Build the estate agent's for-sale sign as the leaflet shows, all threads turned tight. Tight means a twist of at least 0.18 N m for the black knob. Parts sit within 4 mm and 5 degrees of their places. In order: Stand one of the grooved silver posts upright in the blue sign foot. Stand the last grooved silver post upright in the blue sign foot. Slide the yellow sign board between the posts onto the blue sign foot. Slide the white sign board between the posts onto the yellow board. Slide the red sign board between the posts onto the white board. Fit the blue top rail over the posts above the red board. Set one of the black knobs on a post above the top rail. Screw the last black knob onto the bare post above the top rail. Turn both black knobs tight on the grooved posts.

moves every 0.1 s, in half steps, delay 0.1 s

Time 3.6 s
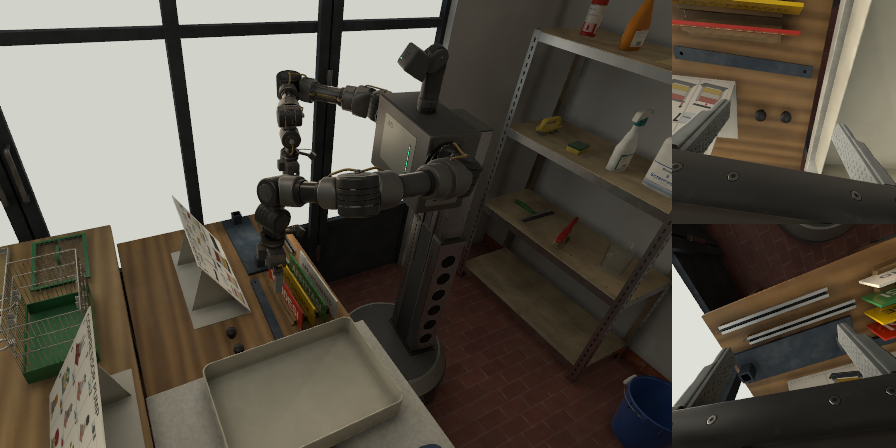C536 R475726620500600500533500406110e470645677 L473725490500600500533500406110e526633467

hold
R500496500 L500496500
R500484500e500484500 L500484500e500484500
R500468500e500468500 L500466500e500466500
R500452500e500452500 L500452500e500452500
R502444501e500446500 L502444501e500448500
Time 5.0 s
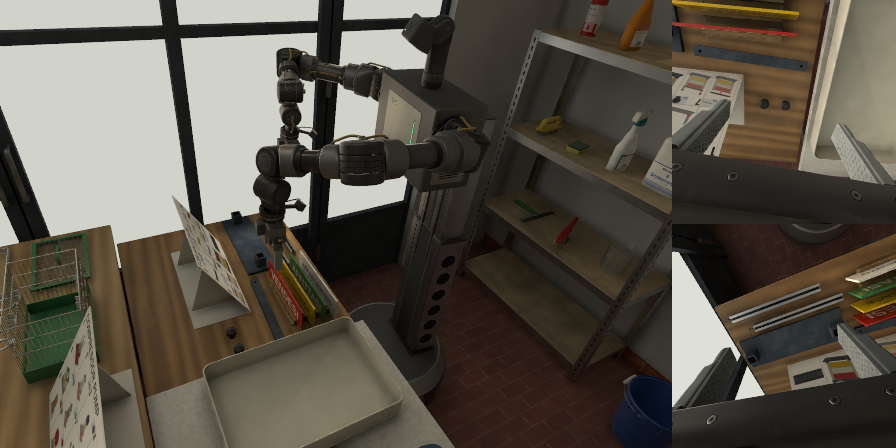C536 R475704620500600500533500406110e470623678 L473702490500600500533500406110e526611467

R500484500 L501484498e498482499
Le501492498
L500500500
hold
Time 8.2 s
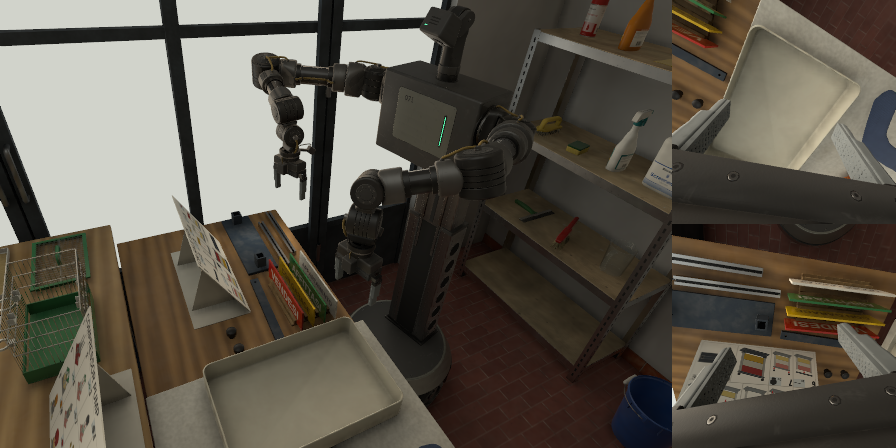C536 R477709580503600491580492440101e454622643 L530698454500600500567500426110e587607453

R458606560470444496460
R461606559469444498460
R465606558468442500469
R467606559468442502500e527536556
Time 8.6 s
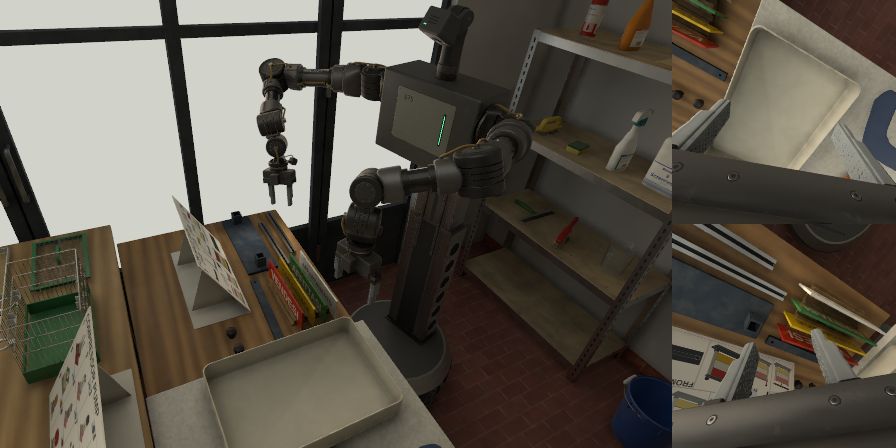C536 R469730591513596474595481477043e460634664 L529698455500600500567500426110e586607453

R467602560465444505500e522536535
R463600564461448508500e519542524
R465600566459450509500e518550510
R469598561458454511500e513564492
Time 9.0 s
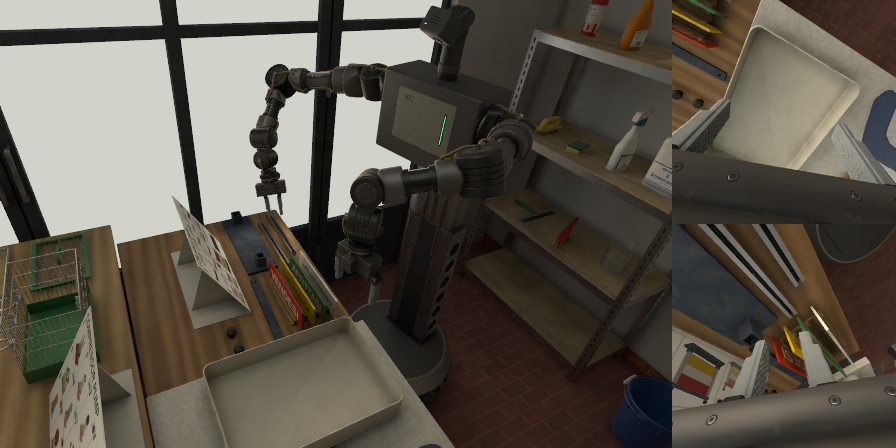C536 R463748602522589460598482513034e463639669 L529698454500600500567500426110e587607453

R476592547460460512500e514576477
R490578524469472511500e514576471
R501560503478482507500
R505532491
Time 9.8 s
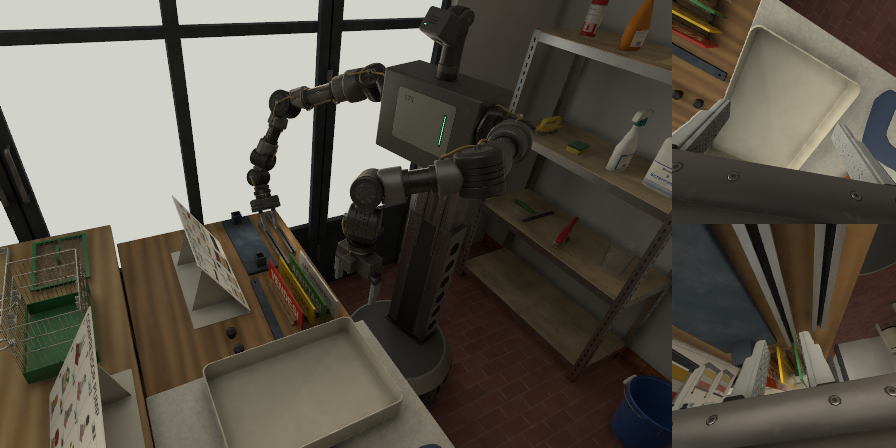C536 R458771610530577443589500546034e467658663 L529698454500600500567500426110e586607453

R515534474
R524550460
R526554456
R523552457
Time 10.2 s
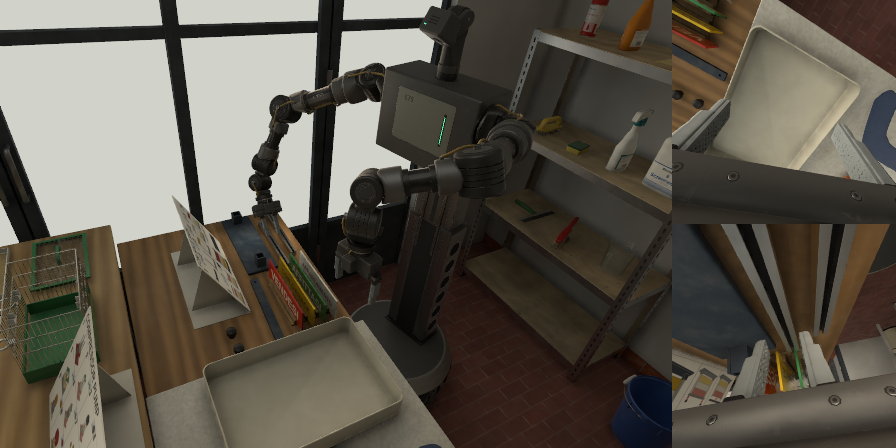C536 R461776606530577443589500546034e468663659 L529698455500600500567500426110e586607453

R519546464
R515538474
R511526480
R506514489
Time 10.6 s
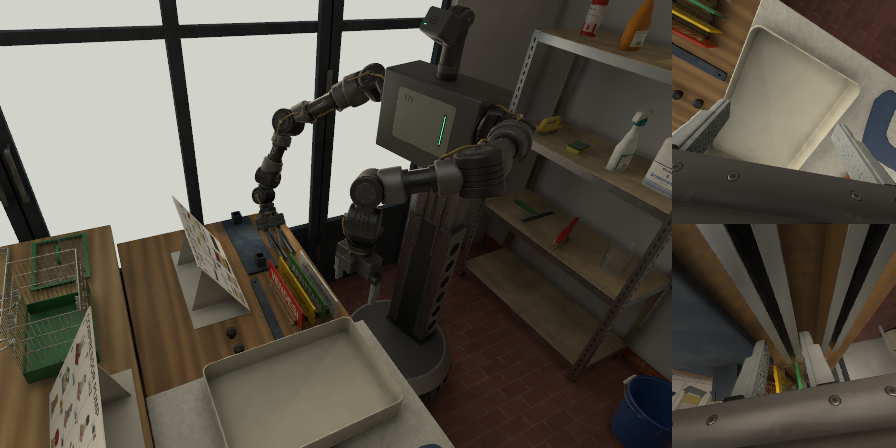C536 R465787598530576443589500546034e472674651 L529698454500600500567500426110e586607453

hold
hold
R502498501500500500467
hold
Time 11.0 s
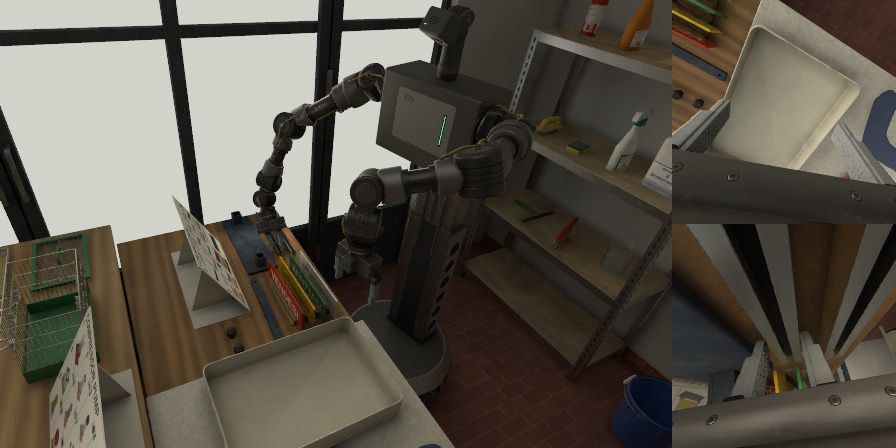C536 R466788597530577443589500546034e472674650 L529698454500600500567500426110e586607453

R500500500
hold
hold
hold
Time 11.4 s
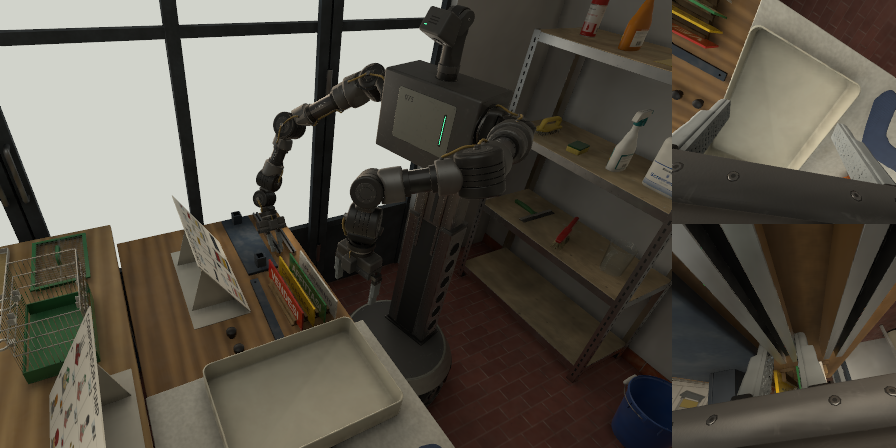C536 R466788597529577443589500545024e472674650 L529698454500600500567500426110e586607453

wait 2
R500500500500500500510
R497498503500500500509
R491482514
R483460530
R478438545
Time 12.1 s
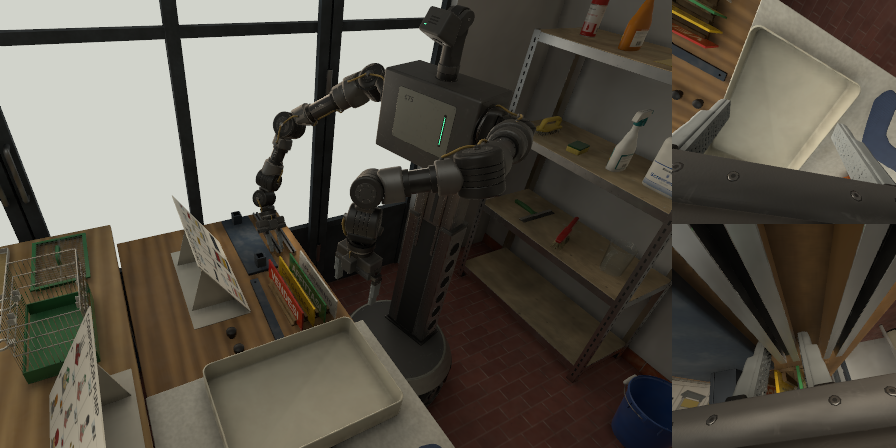C536 R465787598529577443589500545033e472673651 L529698454500600500567500426110e586607453

R475428555
R478434547
R481450536500498500500
R492474518
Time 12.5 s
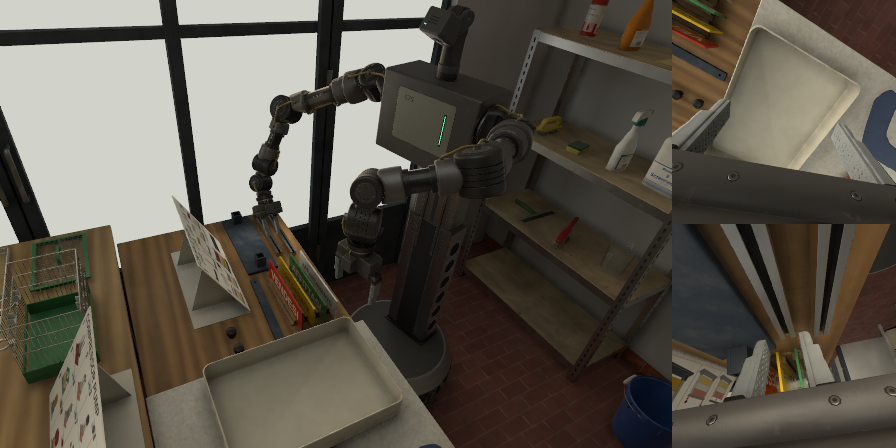C536 R460774608529577443589500545033e468661662 L529698455500600500567500426110e586607453

hold
hold
hold
hold
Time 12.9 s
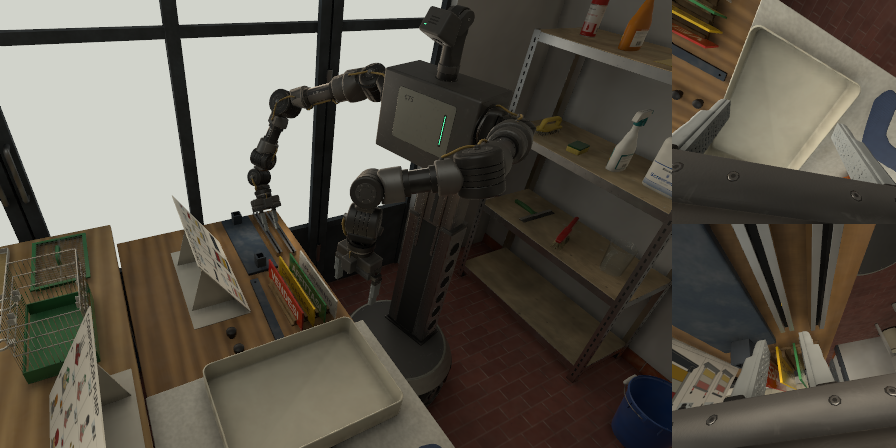C536 R459771610530577443589500546033e467658664 L529698454500600500567500426110e586607453

R490494518497500501500
R479490535496500501500
R472492552501500503500
R471496560507498504500
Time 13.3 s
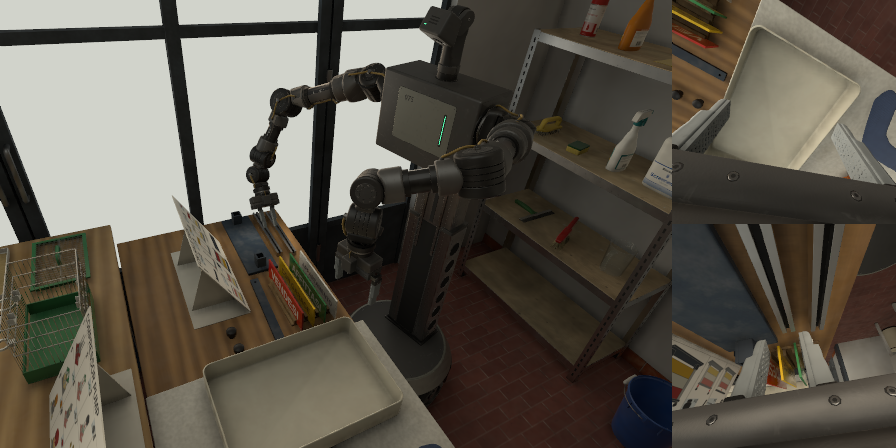C536 R456769614529576442589501546033e468658665 L529698454500600500567500426110e586607453

R470498562
R472500558501502498500
R481506538498504495500
R490512518497502497500
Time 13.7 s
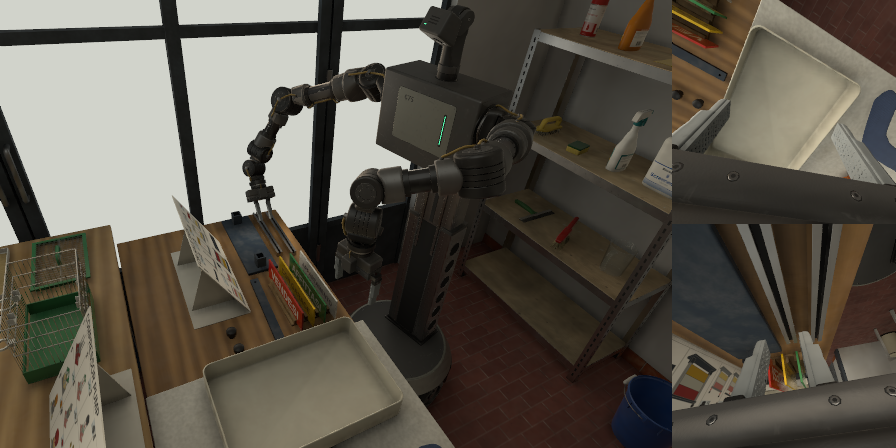C536 R451769626529578444589500546033e469657668 L529698454500600500567500426110e586607453

hold
R500504500
hold
hold
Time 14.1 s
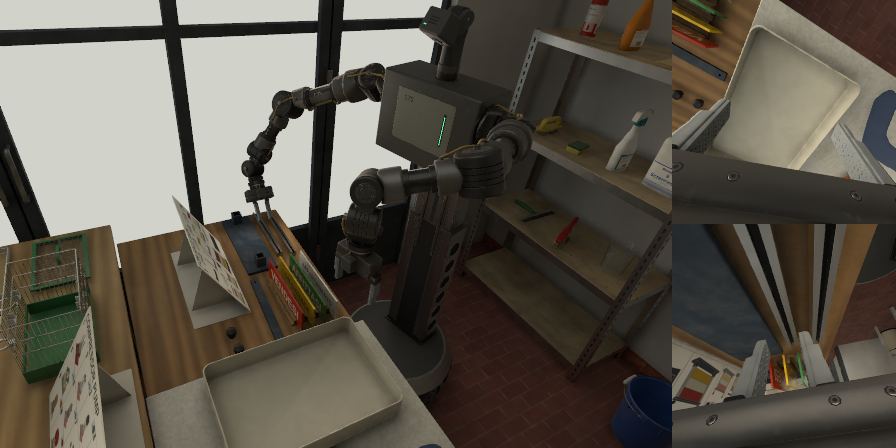C536 R450771627529577443589500546033e470660667 L529698454500600500567500426110e586607453

hold
R506516487
R515534474
R522550459
R524556455501502498500
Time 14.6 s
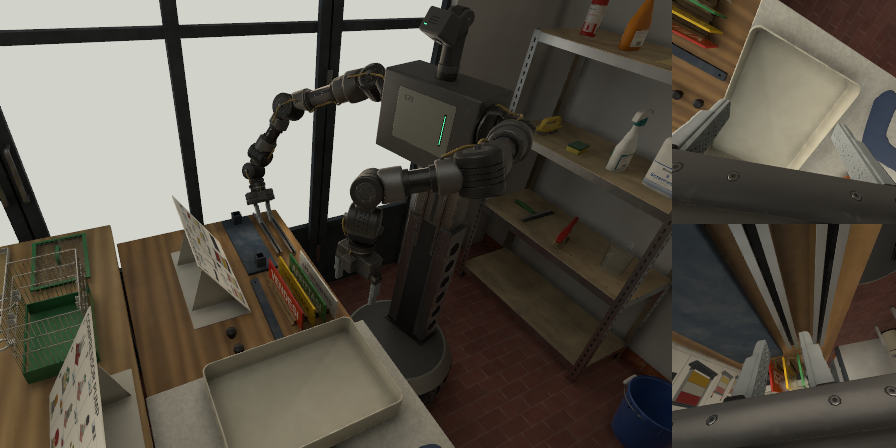C536 R451774625529577443589500546033e470663665 L529698455500600500567500426110e586607453

R523554457
R521546465
R513536475499500502500
R511526480
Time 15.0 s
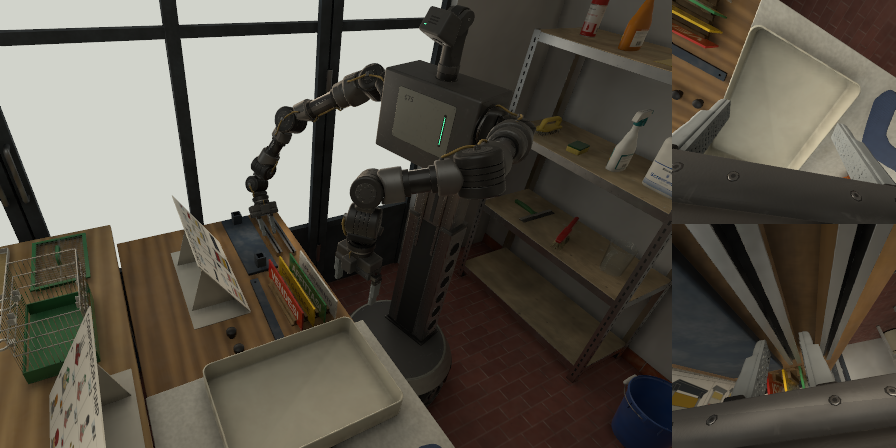C536 R456784617530576443589499545033e474673657 L529698454500600500567500426110e586607453

R505514491
R502504494
hold
R500500500500500500467
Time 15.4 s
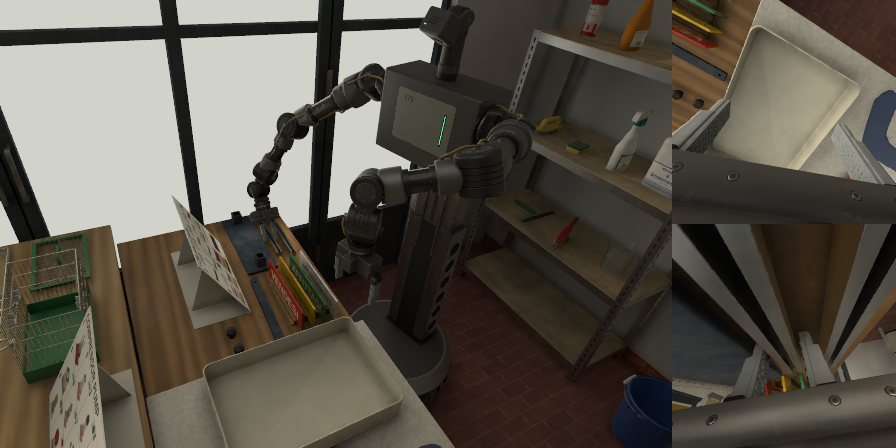C536 R457788614529576442589500545033e475677655 L529698454500600500567500426110e586607453

hold
hold
hold
hold
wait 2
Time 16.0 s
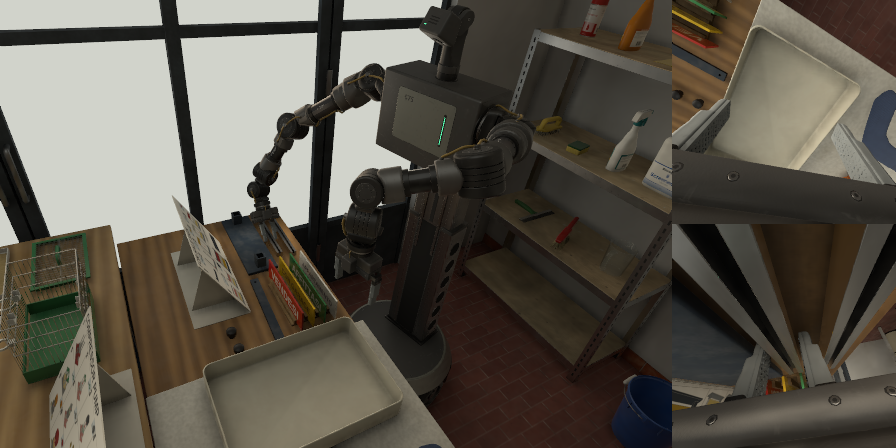C536 R457788614529576442589500545024e475677654 L529698454500600500567500426110e586607453

hold
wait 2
R500470500
R498442499504500501500e461426533
R487422506523498508500
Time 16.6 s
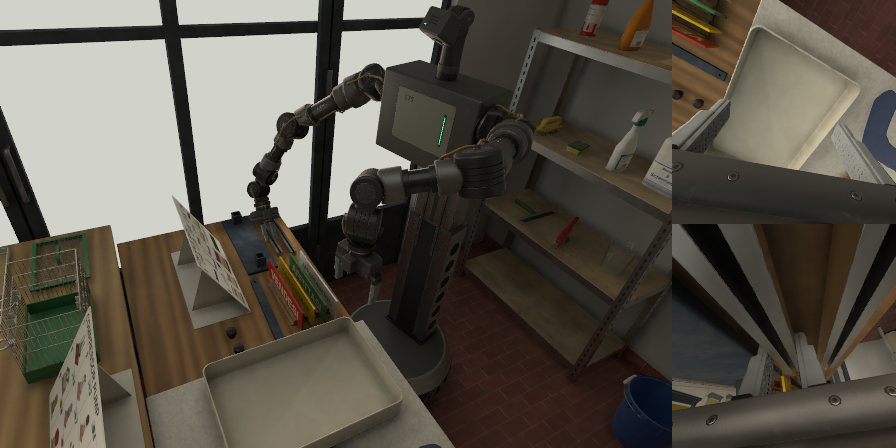C536 R457787614529576442589500545024e475675656 L529698454500600500567500426110e586607453

R481418513542494514500
R469420523557492519500
R457426532565492520500e460408482
R441426543568494523500
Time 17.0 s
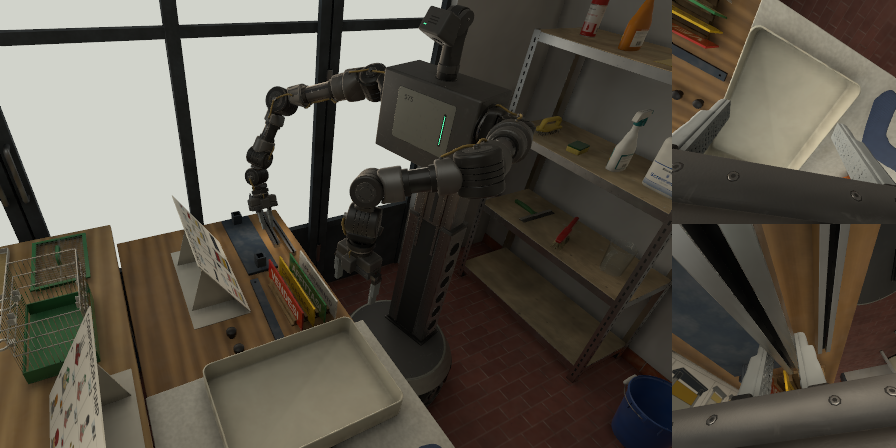C536 R452770617521592468588496547024e462647659 L529698454500600500567500426110e586607453

R426420551566496525500
R413414557564498530500e475454456
R410412560562500534500e480466453
R412416559564500537500e485484446
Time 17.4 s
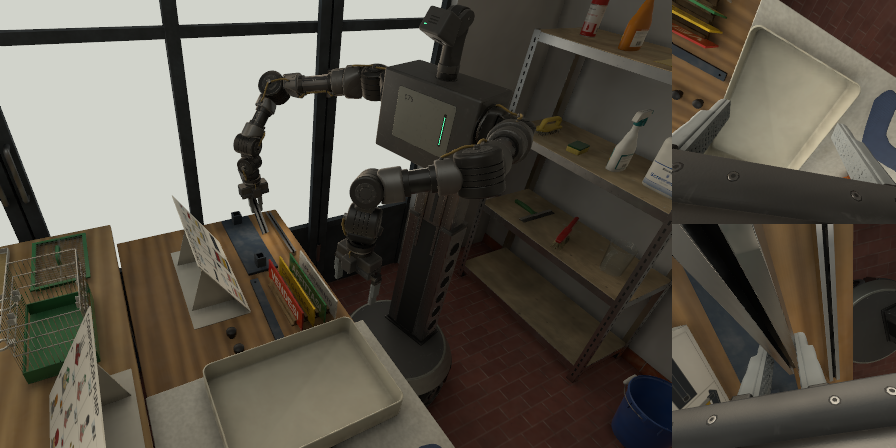C536 R437754627504599511589491546024e457637652 L529698454500600500567500426110e586607453

R420422555563500538500
R431434548560498540500
R440446541559496539500
R454470531552494535500
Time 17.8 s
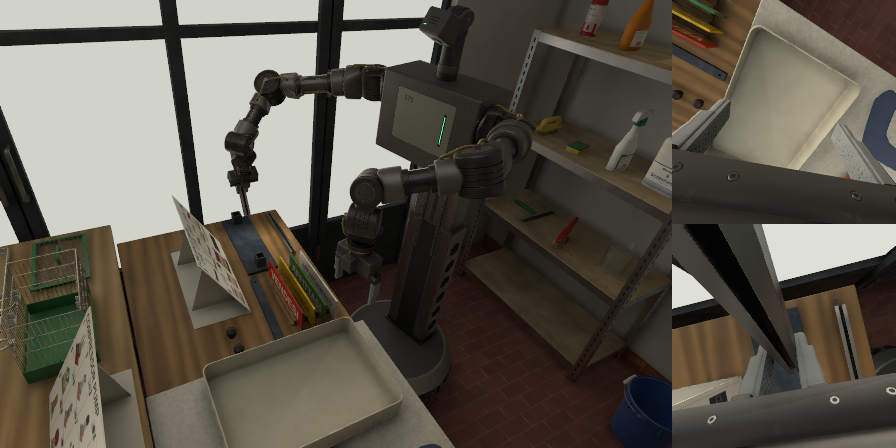C536 R422740638479584549590497543024e455638638 L529698454500600500567500426110e586607453

R467494523543496528500
R483522513528498518500
R494538504
R500530500
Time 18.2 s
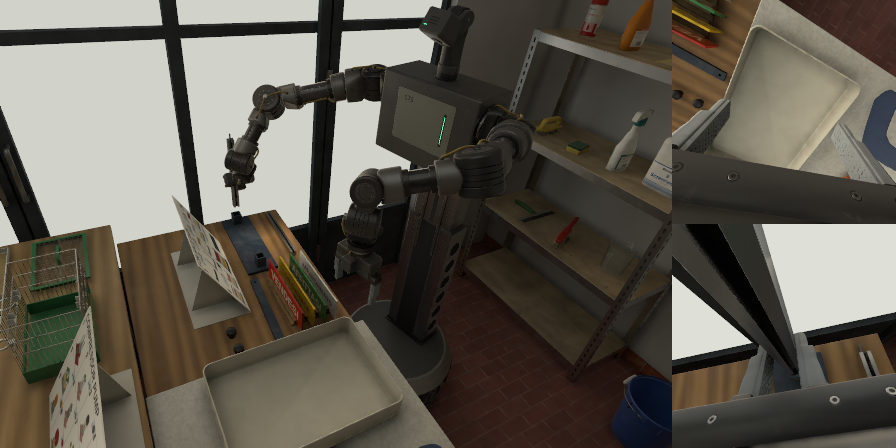C536 R416740642466566567589500545024e456645626 L529698454500600500567500426110e586607453

R500514500
R502500501
hold
R503496499502498501500
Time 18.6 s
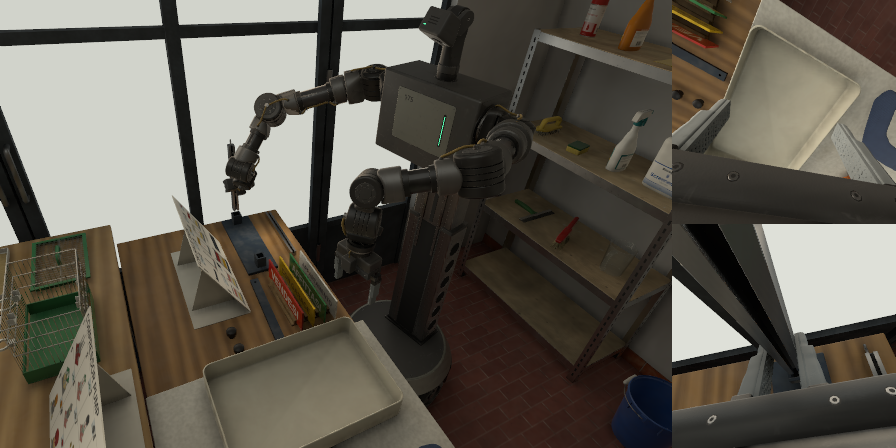C536 R416744642466565568589500545024e458649624 L529698455500600500567500426110e586607453

hold
hold
R501508498
R503520497
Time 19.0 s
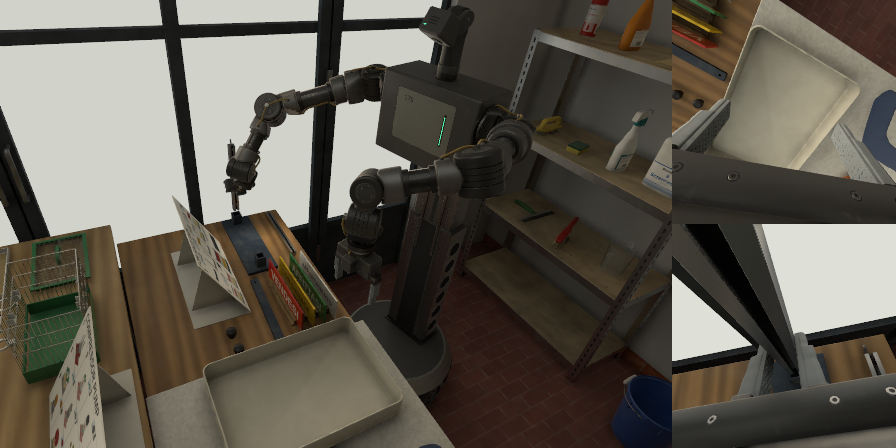C536 R416744642465565568589500546024e458649624 L529698454500600500567500426110e586607453

R503526497502500501500
R503526499
R500526500
R502526501
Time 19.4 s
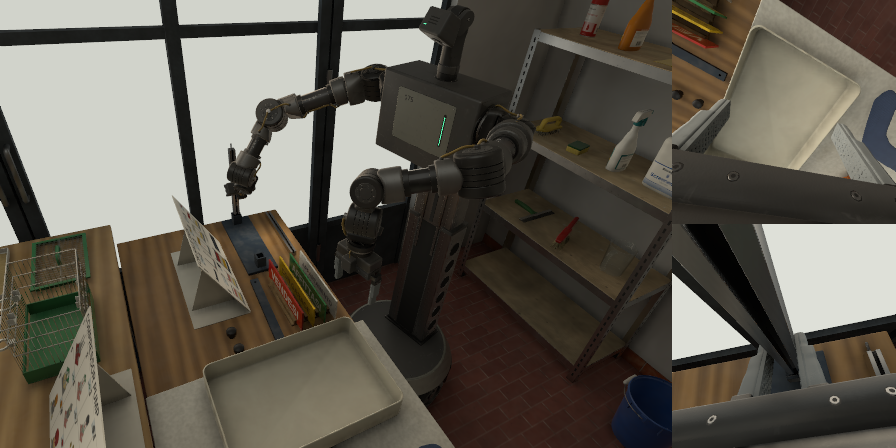C536 R417749642465564568589500546024e460655621 L529698454500600500567500426110e586607453

R501530498
R502532501
R500534500
R502530501
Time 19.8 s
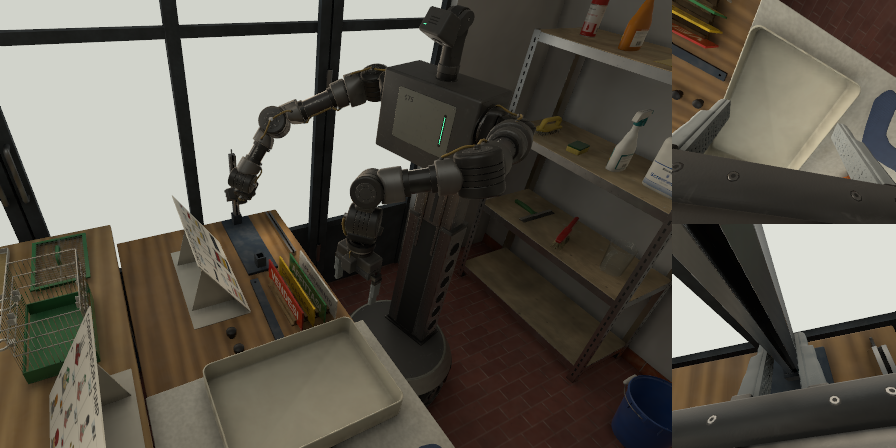C536 R417755642465564568589500546024e462659618 L529698454500600500567500426110e586607453

R502524501
R502518501
hold
hold
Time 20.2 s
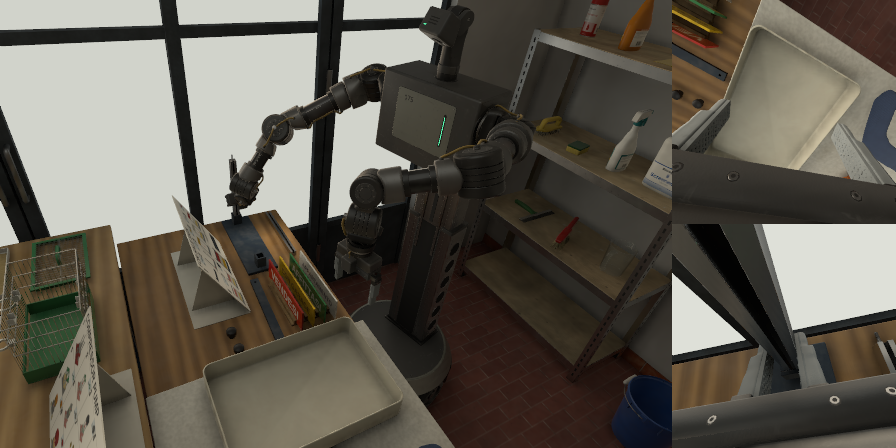C536 R417761642465564568589500546024e465665616 L529698454500600500567500426110e586607453

R500502500
hold
hold
R500502500500500500531
hold
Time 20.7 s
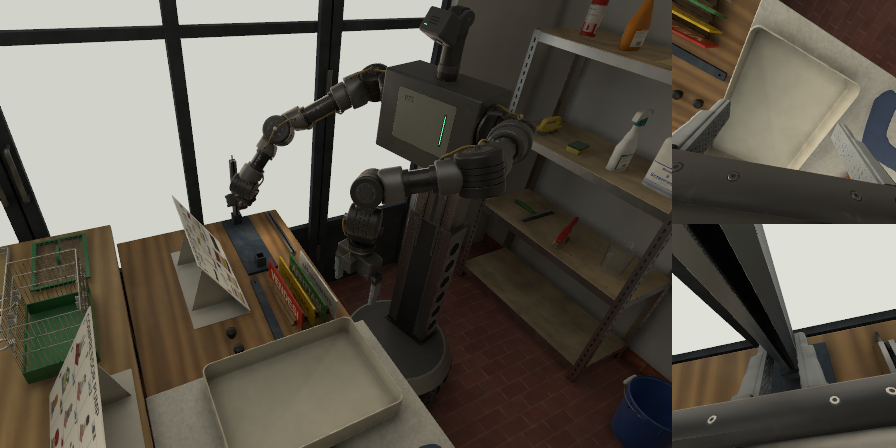C536 R417761642465564568589500546024e465665616 L529698454500600500567500426110e586607453

R501502498
hold
hold
hold
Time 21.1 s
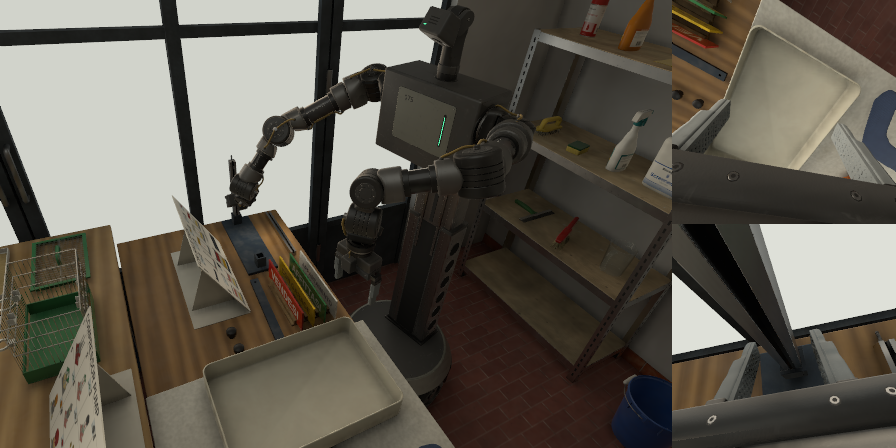C536 R417761642465564568589500546055e465665616 L529698454500600500567500426110e586607453

hold
hold
hold
hold
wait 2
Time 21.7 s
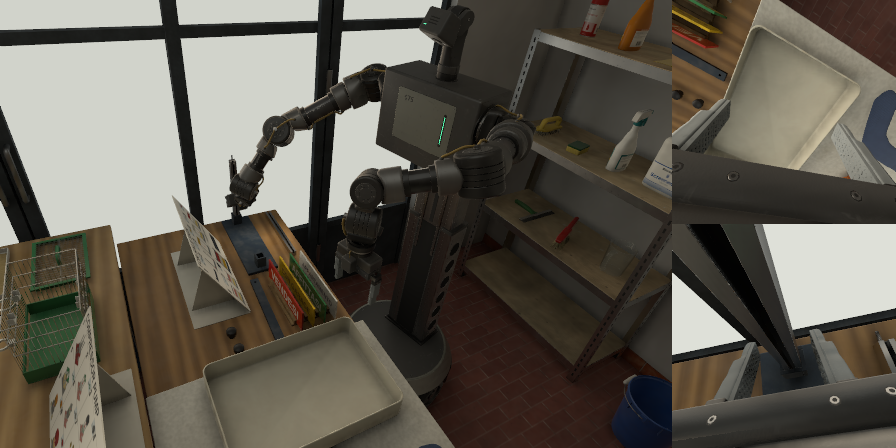C536 R417761641465564568589500546055e465665616 L529698454500600500567500426110e586607453

hold
hold
hold
hold
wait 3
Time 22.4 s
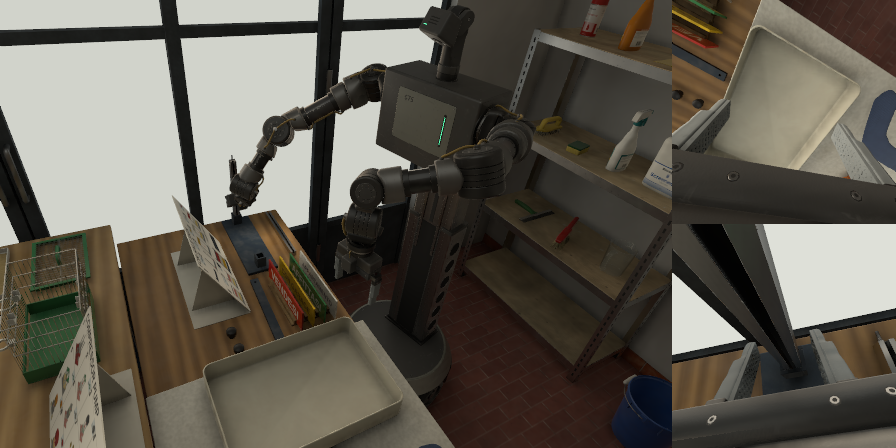C536 R417761641465564568589500546055e465665616 L529698454500600500567500426110e586607453

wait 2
R513494487497488497500
R526488473492474493500
R539484460486464491500e468446569
R546484457482464490500e475452578
